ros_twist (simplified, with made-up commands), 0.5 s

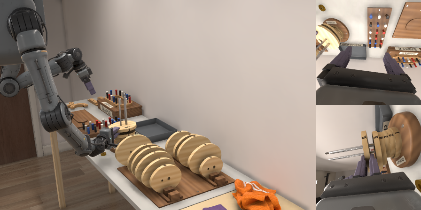R 399 33 108, 65 76 0, 0 1 -100, 13. L 336 300 260, 34 0 -94, 0 100 0, 94. Base. Camera 7 -1783 818, 30 90 -30, 94 -33 -4

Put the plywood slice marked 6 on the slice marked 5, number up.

right_twist: {linear: {x: -0.001, y: 0.000, z: -0.002}, angular: {x: 0.00, y: 0.00, z: 0.00}}
right_gripper: {position: 0.024}
left_twist: {linear: {x: 0.000, y: 0.000, z: 0.000}, angular: {x: 0.00, y: 0.00, z: 0.00}}
left_gripper: {position: 0.094}
cmd_vel: {linear: {x: 0.000, y: 0.000}, angular: {z: 0.000}}
